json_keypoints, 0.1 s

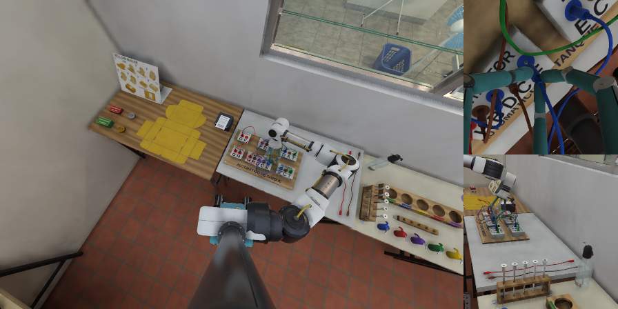R 408 -239 98, -45 2 -89, -89 5 45, 7, tips 0 -17 200, 6 2 199, -6 3 200. Base. Camera 35 -5 1158, 36 3 -93, 8 -100 0
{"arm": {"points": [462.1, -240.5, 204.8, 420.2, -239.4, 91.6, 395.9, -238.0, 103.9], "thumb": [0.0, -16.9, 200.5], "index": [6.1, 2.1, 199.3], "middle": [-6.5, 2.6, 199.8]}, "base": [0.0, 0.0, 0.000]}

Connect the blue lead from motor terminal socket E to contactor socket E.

{"arm": {"points": [459.9, -238.8, 201.1, 414.8, -237.4, 89.5, 397.0, -236.4, 98.5], "thumb": [0.0, -9.9, 198.7], "index": [3.9, -0.7, 198.2], "middle": [-3.7, -3.2, 198.1]}, "base": [0.0, -0.1, 0.000]}
